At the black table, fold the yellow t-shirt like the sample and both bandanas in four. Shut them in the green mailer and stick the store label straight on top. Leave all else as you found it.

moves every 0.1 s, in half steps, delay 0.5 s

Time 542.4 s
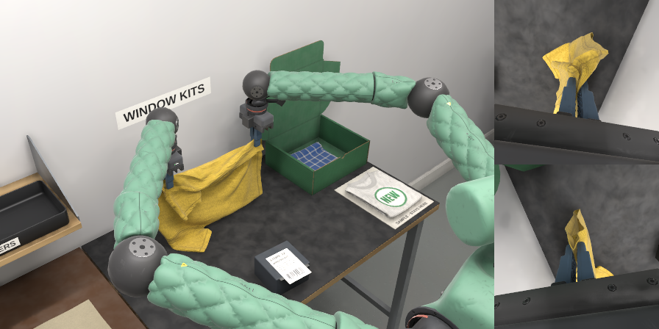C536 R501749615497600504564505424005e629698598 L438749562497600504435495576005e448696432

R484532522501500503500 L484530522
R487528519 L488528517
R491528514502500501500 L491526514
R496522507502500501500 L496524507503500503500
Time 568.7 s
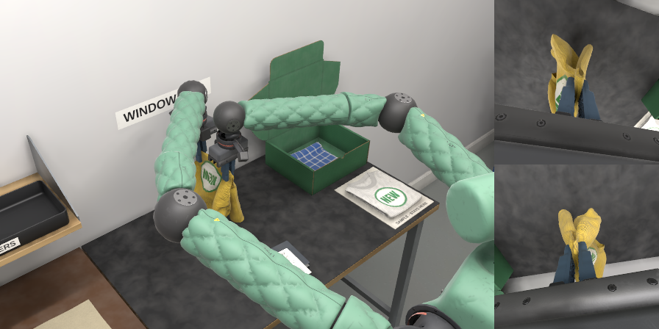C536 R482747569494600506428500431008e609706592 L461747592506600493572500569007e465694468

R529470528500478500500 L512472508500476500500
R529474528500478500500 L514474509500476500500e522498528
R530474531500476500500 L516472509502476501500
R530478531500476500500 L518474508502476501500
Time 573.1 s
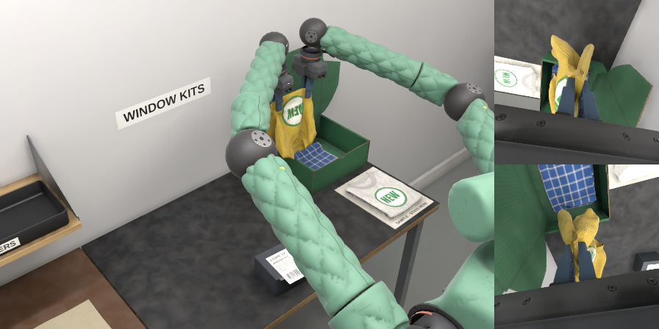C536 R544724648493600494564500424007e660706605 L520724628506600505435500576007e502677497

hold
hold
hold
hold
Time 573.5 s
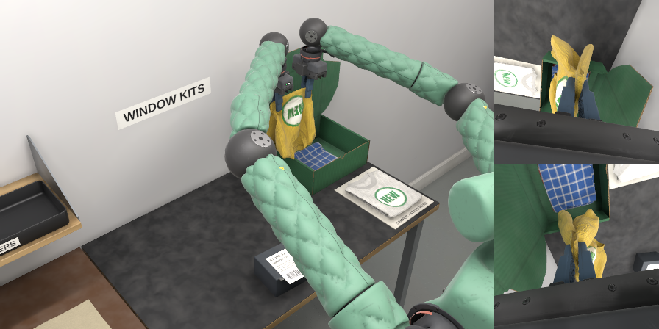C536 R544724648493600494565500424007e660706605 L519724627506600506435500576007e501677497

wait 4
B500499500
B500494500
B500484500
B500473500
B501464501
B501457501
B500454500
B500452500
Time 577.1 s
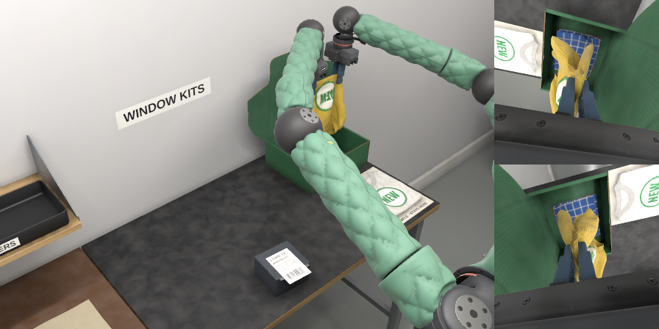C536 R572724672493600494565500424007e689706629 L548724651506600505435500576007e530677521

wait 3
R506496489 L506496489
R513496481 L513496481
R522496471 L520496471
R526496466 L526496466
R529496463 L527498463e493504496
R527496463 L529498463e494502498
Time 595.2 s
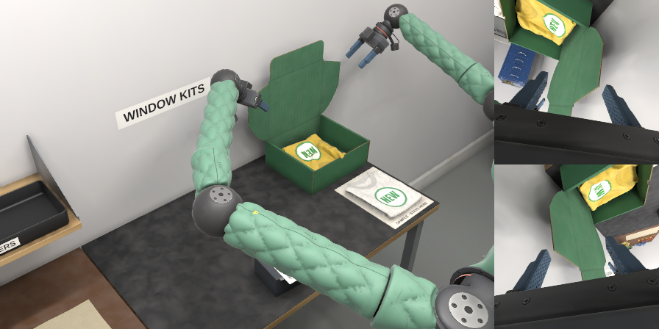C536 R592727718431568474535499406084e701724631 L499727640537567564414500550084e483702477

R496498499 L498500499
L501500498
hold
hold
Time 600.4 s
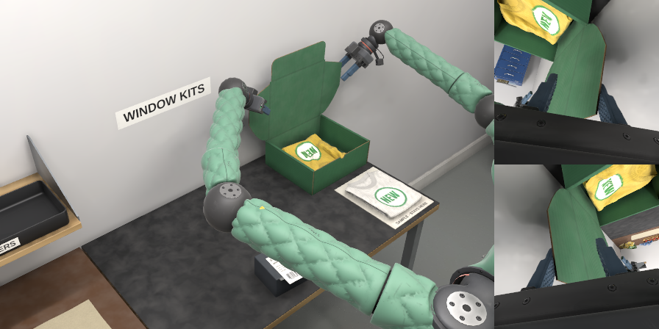C536 R580739714430567474535500406054e697730631 L506739651538567564414500550054e488708488

L499496497
R499496496500500500497 L501496496502500501497
R501496496
R501496496500500500497 L499496496500498500497
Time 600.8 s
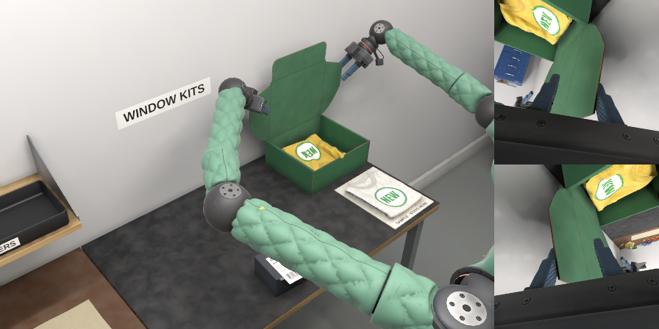C536 R580739714430567474535500406052e697730631 L506739651538567564414500550051e488708488

hold
R499496496500500500497 L501496496500500500497
hold
R499496496500500500497 L501496498500500500497
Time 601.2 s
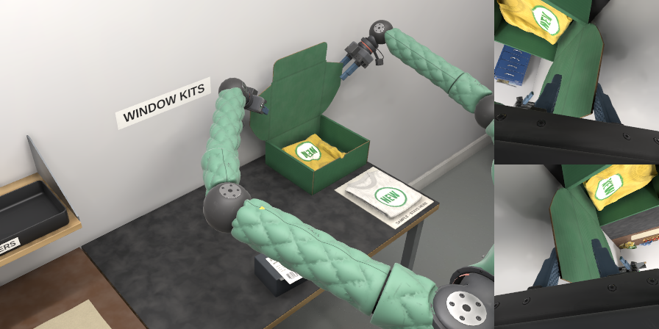C536 R580739714430567474535500406046e697730631 L506739651537567565414500550045e488708488

hold
R501496496502500501497 L501496496500500500497
hold
hold
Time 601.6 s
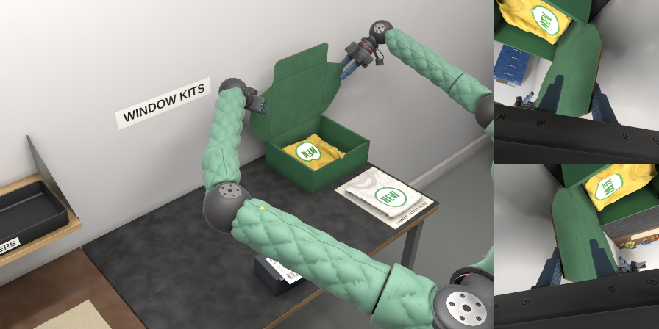C536 R580739714430567474535500406037e697730631 L506739651537567564413500550036e488708488

R499494496
R499494496500500500497 L499496496500500500497
hold
R501496496500500500497 L499496497502500501497
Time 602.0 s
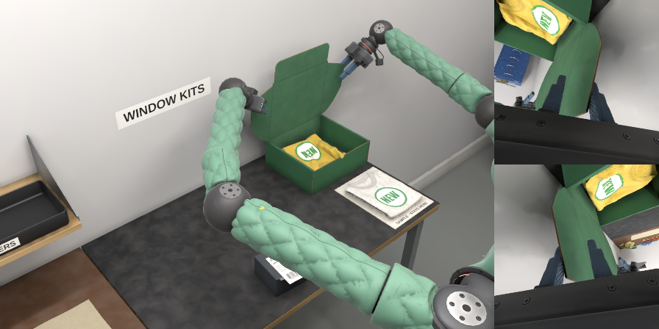C536 R580739714430567475535501406034e697731631 L506738651537567564413500550033e488707488

hold
R501496496500500500497 L501496496500500500497
L501496496
R499496496500500500497 L501496496500500500497
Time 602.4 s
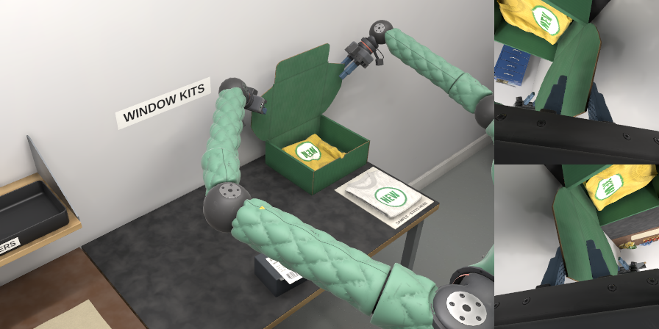C536 R580739714430567474535500406031e697730631 L506739651537567564413500550030e488707488

hold
R499496496500500500496 L501496496500500500496
hold
R499496496500502500497 L501496496500500500497
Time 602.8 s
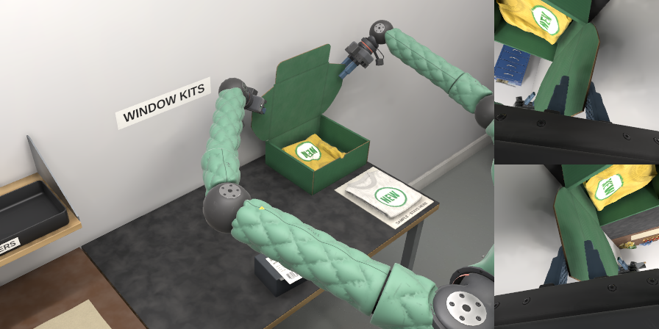C536 R580739714430567474535500406022e697731631 L506738651537567564413500550021e488708488

hold
R501494496500500500497 L499496496500500500497
R501494496
R501494496502500501497 L499496497500500500497
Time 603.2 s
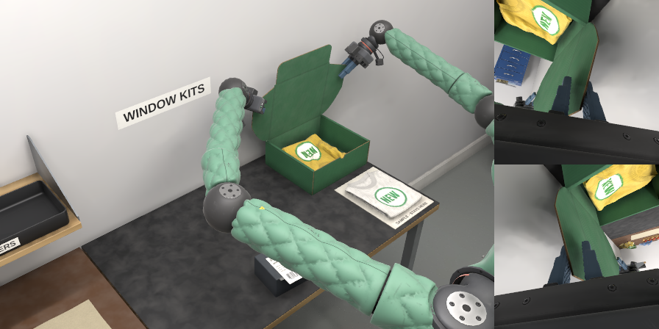C536 R580739714430567474535500406018e697731631 L506738651537567564413500550018e488708488

hold
R501496496500500500497 L499496496502498501497
hold
R501496498501502498504 L496498494500498500504
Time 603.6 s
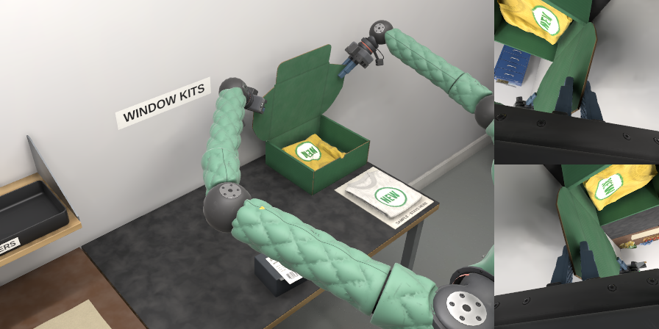C536 R580739714430567474535500406012e697731631 L506738651537567564413500550012e488708488

hold
hold
R500496494500500500500 L501496496500500500500
R500496494500500500497 L503496497500500500497
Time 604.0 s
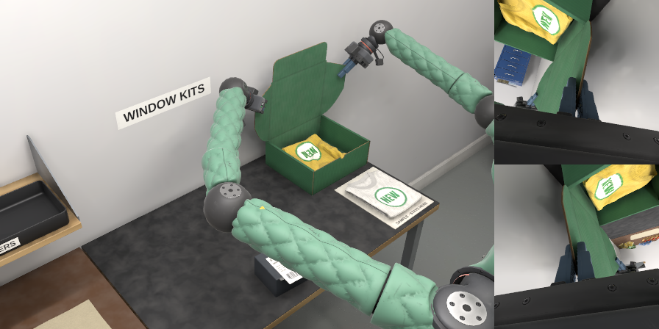C536 R580739713430567474535500406005e697731631 L506738651537567564414500550005e488708488

hold
hold
R499496496500500500504
L501496496500500500503
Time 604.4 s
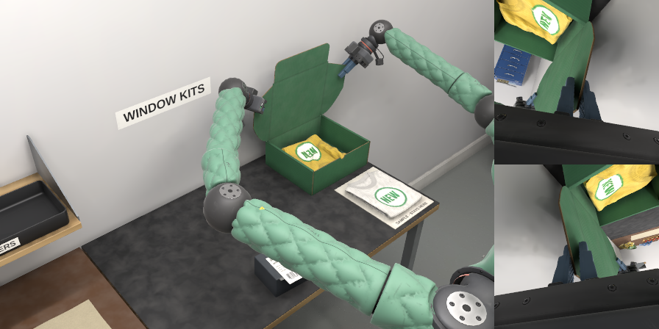C536 R580739713431567474535500406010e697730631 L506739651538567564414500550009e488708488

R499496497502502501500 L499496496500500500504
hold
R501494496500502500497
L501496496502500501497
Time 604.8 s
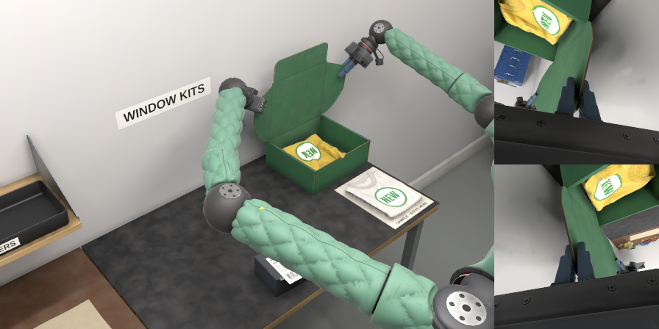C536 R580739713431567473536500407005e697730631 L506739651538567564414500550005e488708488

hold
R501496498502500501504 L497496495500498500504
hold
R501496496
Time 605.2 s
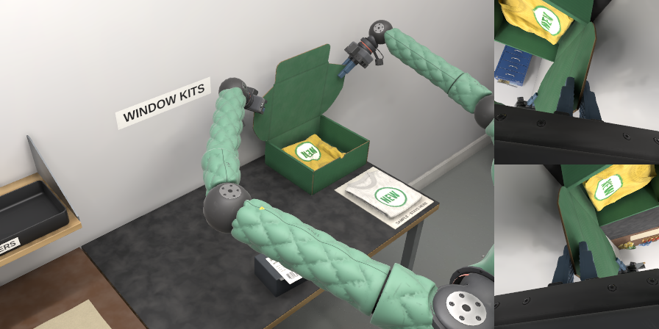C536 R580739713431567474535500406010e697731631 L506739651538567564414501551009e488708488

R502494494500502500497 L499496497500498500497
hold
hold
R501496498500500500504 L499496496500500500504
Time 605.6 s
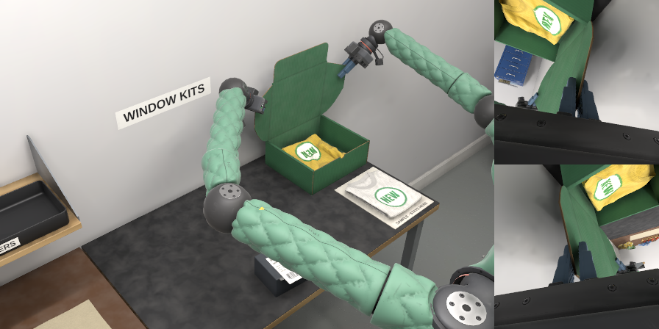C536 R580739713431567474536500407010e697730631 L506739651538567564414501551009e488708488

hold
hold
hold
L499496496502498501497
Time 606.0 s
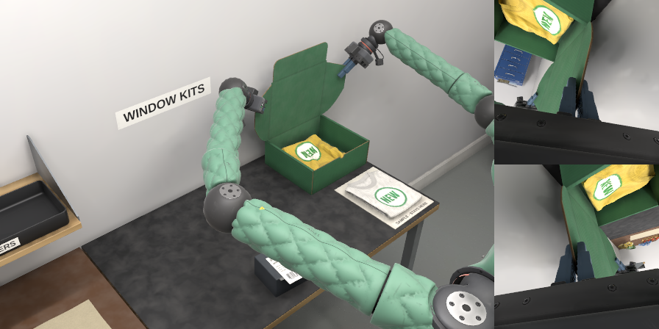C536 R580739713431567474535500406005e697731631 L507739652538567564414501551004e488708488

hold
R499496496500502500497
hold
L501496496500500500497
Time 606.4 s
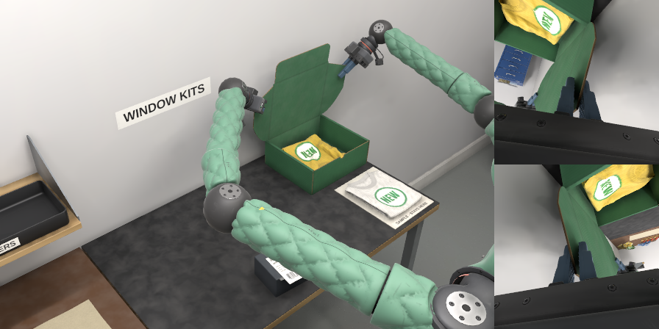C536 R580739713431567473536500407009e697731631 L506739651538567564414501551009e488708488

hold
hold
R501496498500502500497
L499498496499498497500
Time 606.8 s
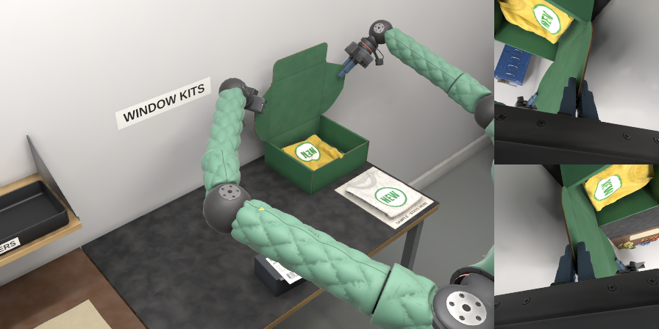C536 R580739713431567474535500406004e697731631 L506738651538567564414500551004e488708488

L497498495499498497505
R503498497498502499505
hold
hold
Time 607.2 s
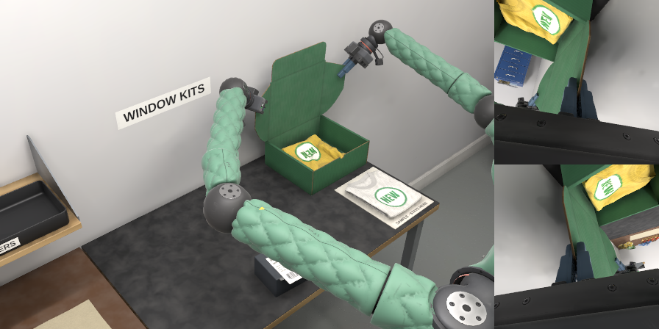C536 R579739713431567474536500407003e697730631 L507738651537567564414499551002e488708488

hold
R503498497498504499490 L499500496501494498490
R504498495498510499500 L500500494501488498500
R507498492498516499500 L503502492501482498500
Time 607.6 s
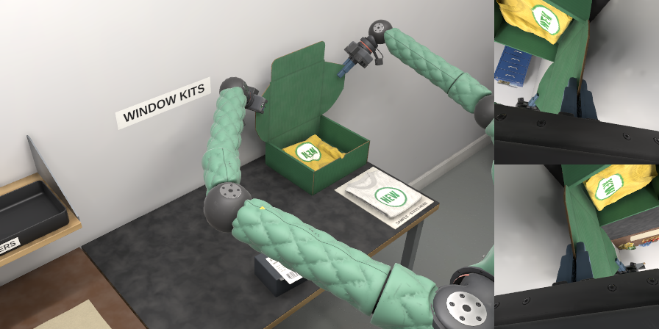C536 R579739713431567474535501406003e697731631 L507738651537567564414499551003e488708488

R507498492498522499500 L504502493499478497500
R507498492498524499500 L506504494499476496500
R507498492497524501500 L505504491499476497500e507478504
R506500489497524501500 L505504491499476497500e509472505
R506498489498524499500 L507504492499474497500e512468508
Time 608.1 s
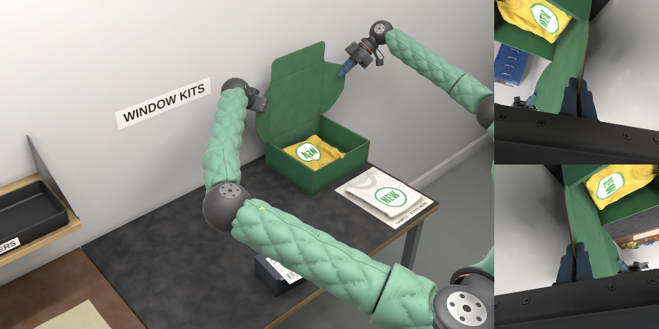C536 R580739712429567478530500405003e700732631 L507738651534567566411499546002e488706487

R504498489498526499500 L509504492499474497500e515466511
R504498487498526499500 L509504492497474497500e518464515
R504498487498524499500 L509502492497476497500e522464518
R504498487498524499500 L508502494496476499500
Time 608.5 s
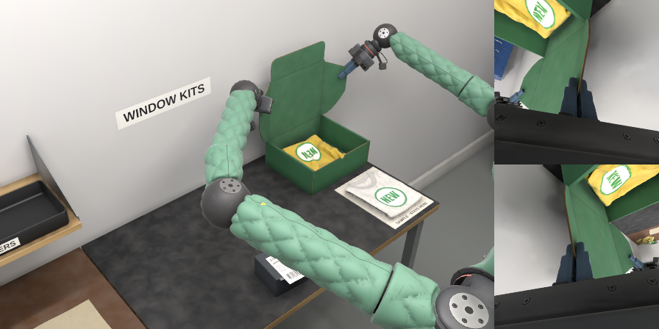C536 R580739710426567489516500401003e709733631 L509738650524566571405500532002e487699484

R503498486498524499500 L510502495496476499500
R502498488498524499500e509494499 L510502495496474499500
R502498488498522499500e507494498 L510502495496476499500
R503498486498522499500e504496499 L510502495497476497500
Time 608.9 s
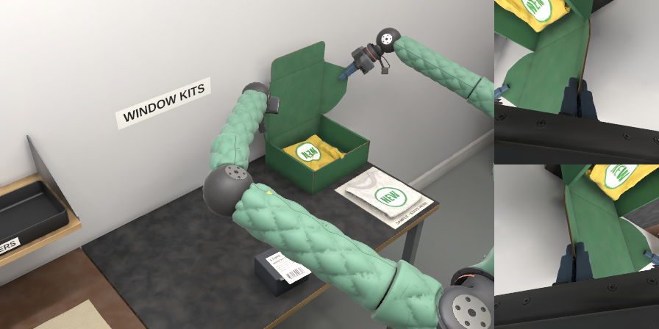C536 R580739707425567502498500400003e717733630 L512738650511566575401500514002e490688483

R499498485498524499500e500498500 L512502496497476497500
R499498485498524499500e497496501 L512502496496476499500
R499498489498520499500 L509502497496480499500
R501498492500514500500 L506502496498486499500
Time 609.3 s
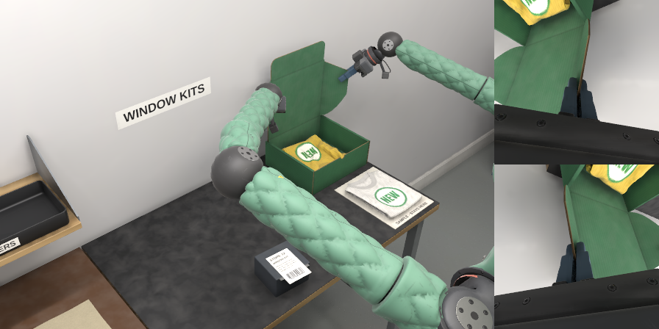C536 R580739705427567513482500402003e722732629 L514738650499566575400500499002e496676484

R499498496 L501502496497492497500
hold
L499502496
hold
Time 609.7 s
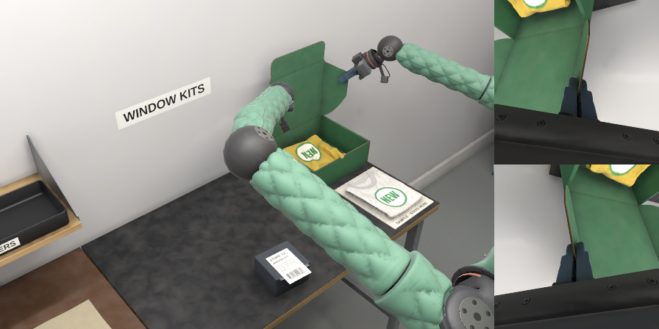C536 R580739703429566523469500405003e726730628 L516738650489566575401500485002e503667487

R501498498498504499500 L499502496499496497500
R499498496498508499500 L501502496499492497500
R498498493498512499500 L505502497499488497500
R497498491498518499500 L509502499498484499500
R496496488498520499500 L511502499496480499500e520510536
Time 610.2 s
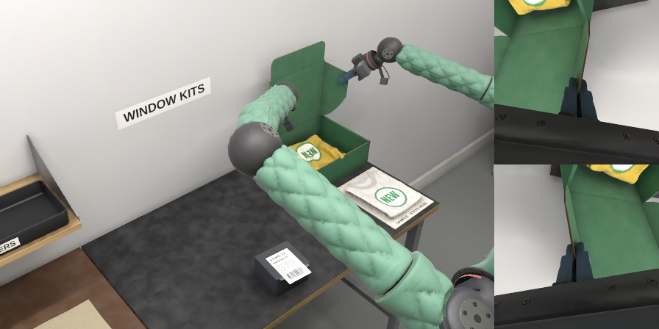C536 R580739703430567525467500406003e726730628 L517738650487566574401500483002e504666488

R496496488499522497500 L513502500496478499500e511524537
R494496487499522497500 L511502499496478499500
R492498487500524500500 L511502499499478497500
R492498487500524500500 L513502500499478497500
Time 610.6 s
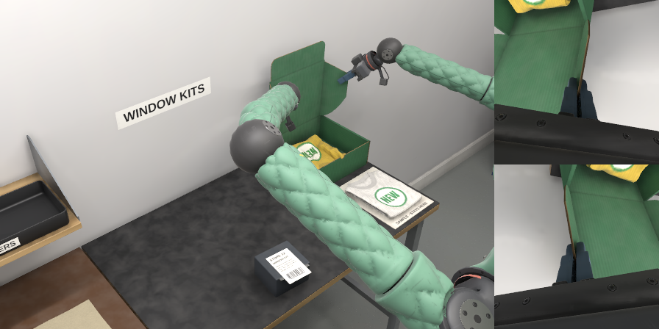C536 R579739702431567528462500407003e727729628 L517738650484566573402500478002e506664489

R494496487498522499500 L512502502496478499500
R492496487498522499500 L512502502496478499500
R492496487498522499500 L512502502498478499500
R492498487498522499500 L512502502498478499500e536512545
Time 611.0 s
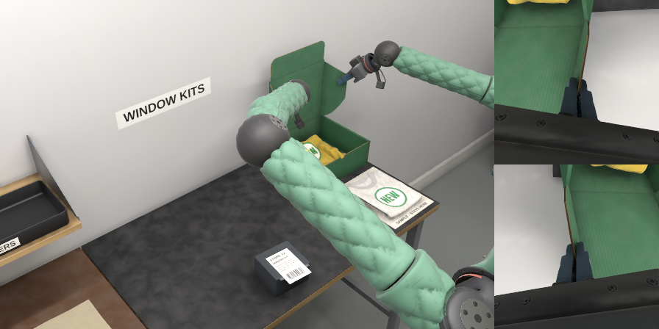C536 R578739700437567538448500415003e726727628 L520738651473567569407500463002e510663493

R491496489499520497500 L511502504499478497500e537512546
R491496489499520497500 L511502504499480497500
R489496488498520499500e462494506 L511502506498480499500
R489498488498522499500 L511502506498478499500
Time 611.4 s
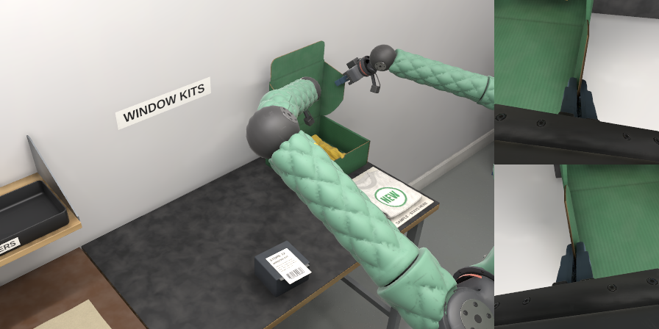C536 R577739698443567548435500424003e724727628 L522738652462567564414500449002e516661499

R489498488498522499500 L511502506498478499500
R489498488499520497500 L511502506498480499500
R490498491499516497500 L507502504498484499500
R492498491498512499500 L508502503498488499500
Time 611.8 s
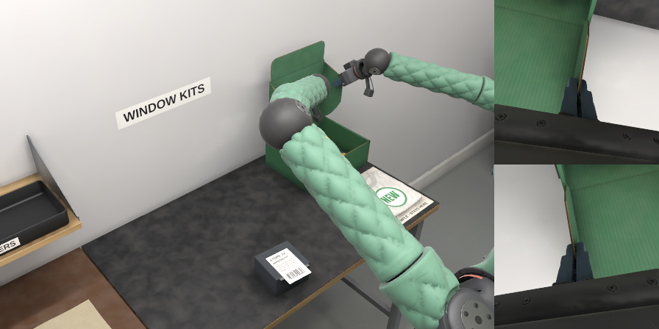C536 R575739696452567556424500435003e720726629 L524738653453567557423500436002e523660504

hold
hold
hold
R501498492502500501500 L504504495502502501500
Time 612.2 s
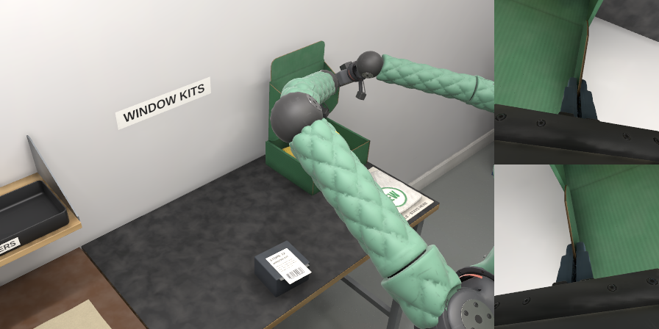C536 R573739695462567564414500449003e714724630 L526738655444567548435500424002e529660510

R504500489503500503500 L508506490503502503500e494526513
R508502484507498504500 L513508487506502506500e488530511
R511504480508498507500 L516508484508502507500e487528508
R511506478510498508500 L516510482510504509500e494520511
